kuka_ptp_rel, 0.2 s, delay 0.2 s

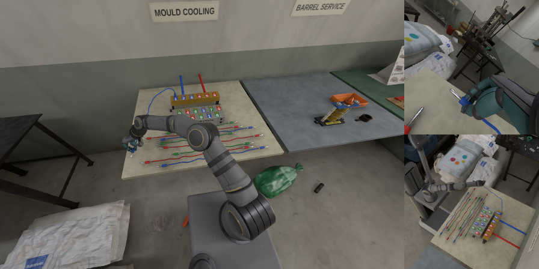R joints -20 63 41 59 -7 38 -42, 454 458 56, -8 5 -100, 16 99 4, 8, tips 12 27 105, 20 48 106, 6 48 105. Torso joints 557. Base. Head -9 52. Camera 13 147 673, 62 -9 -78, -15 -99 0

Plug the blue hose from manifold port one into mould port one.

PTP_REL {A1 1.81, A2 -2.82, A3 0.37, A4 4.43, A5 -0.84, A6 -1.30, A7 -1.81}
GRIP(0.0)
